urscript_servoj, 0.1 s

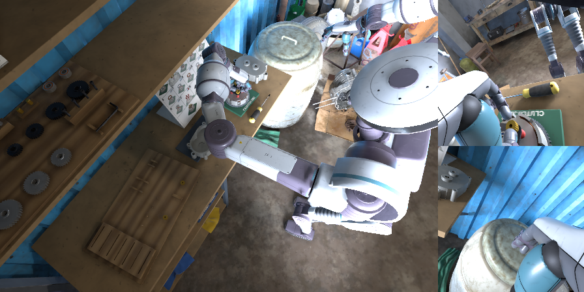R joints 62 140 -78 133 66 -11 48, 300 -654 151, 0 0 -100, 94 -35 0, 119, tips 21 -14 152, 30 130 154, 6 130 155. L joints 110 1 -90 65 120 -92 -95, 659 -214 101, 1 2 -100, 93 36 1, 8, tips 24 -38 133, 27 -78 135, 9 -54 92. Torso joints 447. Base. Camera 324 556 1185, 23 -37 -90, -89 -44 -5
servoj([1.0892, 2.4368, -1.3682, 2.3146, 1.1523, -0.1936, 0.8342]) # right
rq_move(0) # right
set_thumb([0.021, -0.014, 0.152]) # right
set_index([0.030, 0.130, 0.154]) # right
set_middle([0.006, 0.130, 0.155]) # right
servoj([1.9207, 0.0176, -1.5630, 1.1285, 2.0990, -1.6020, -1.6641]) # left
rq_move(238) # left
set_thumb([0.024, -0.038, 0.133]) # left
set_index([0.027, -0.078, 0.135]) # left
set_middle([0.009, -0.054, 0.092]) # left
set_torso([0.447])
set_base([0.000, 0.000, 0.0000])

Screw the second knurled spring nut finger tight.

servoj([1.0874, 2.4379, -1.3678, 2.3141, 1.1537, -0.1922, 0.8333]) # right
servoj([1.9193, 0.1614, -1.5665, 1.3247, 2.0700, -1.2670, -1.2226]) # left
set_index([0.027, -0.077, 0.135]) # left
set_middle([0.009, -0.055, 0.092]) # left
set_base([0.000, 0.000, -0.0002])
